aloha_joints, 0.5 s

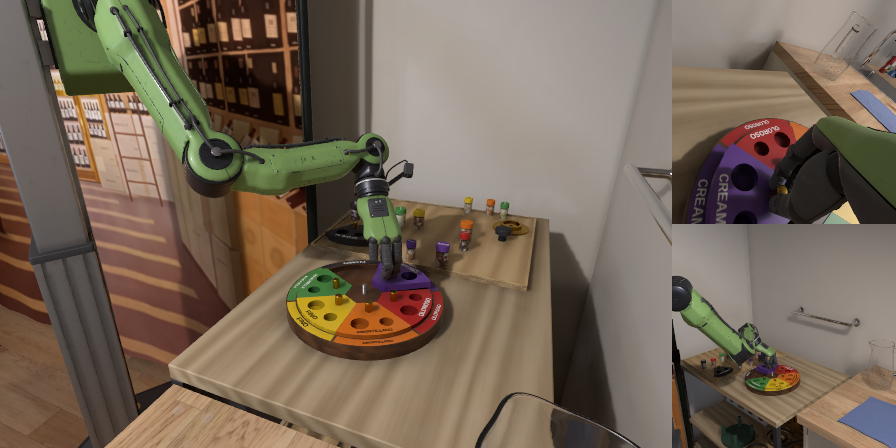R joints 10 36 80 -102 106, 401 -520 60, 4 -1 -100, -44 -90 0, 4, tips 15 37 125, 24 56 126, 6 55 125, -10 43 56. Torso joints 870. Base. Camera -42 -1064 444, 48 79 -38, 85 -53 -2
[0.170, 0.636, 1.404, -1.779, 1.858, 0.04, 0.015, 0.037, 0.125, 0.024, 0.056, 0.126, 0.006, 0.055, 0.125, -0.010, 0.043, 0.056, 0.870, 0.000, 0.000, 0.000]

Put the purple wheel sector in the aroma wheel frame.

[0.149, 0.641, 1.415, -1.777, 1.867, 0.00, 0.017, 0.050, 0.120, 0.022, 0.047, 0.123, 0.006, 0.051, 0.123, -0.010, 0.042, 0.057, 0.870, 0.000, 0.000, 0.000]
